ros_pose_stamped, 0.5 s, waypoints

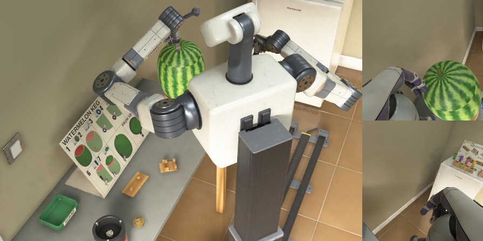R 525 -340 300, 31 32 -90, 85 -51 11, 25, tips 15 19 124, 15 75 126, 6 43 74, -10 40 66, -21 39 59. L 559 -6 441, -1 -16 -99, -100 1 1, 41, tips 15 -19 124, 24 -75 125, 6 -75 125, -10 -40 66, -22 -39 59. Base. Camera -912 582 1593, 66 -27 -70, -42 -91 -5
right_pose: {position: {x: 0.5246, y: -0.3399, z: 0.2997}, orientation: {x: -0.842, y: -0.490, z: -0.219, w: 0.060}}
right_gripper: {position: 0.0250}
right_thumb: {thumb_x: 0.0148, thumb_y: 0.0190, thumb_z: 0.1243}
right_index: {index_x: 0.0154, index_y: 0.0749, index_z: 0.1255}
right_middle: {middle_x: 0.0058, middle_y: 0.0433, middle_z: 0.0742}
right_ring: {ring_x: -0.0100, ring_y: 0.0397, ring_z: 0.0660}
right_little: {little_x: -0.0214, little_y: 0.0387, little_z: 0.0592}
left_pose: {position: {x: 0.5593, y: -0.0063, z: 0.4413}, orientation: {x: 0.702, y: -0.707, z: 0.052, w: 0.060}}
left_gripper: {position: 0.0408}
left_thumb: {thumb_x: 0.0147, thumb_y: -0.0189, thumb_z: 0.1245}
left_index: {index_x: 0.0237, index_y: -0.0746, index_z: 0.1255}
left_middle: {middle_x: 0.0063, middle_y: -0.0748, middle_z: 0.1254}
left_ring: {ring_x: -0.0096, ring_y: -0.0399, ring_z: 0.0661}
left_little: {little_x: -0.0215, little_y: -0.0393, little_z: 0.0591}
base: {forward: 0.0000, left: 0.0000, turn_left: 0.000}

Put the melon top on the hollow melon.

finished: true
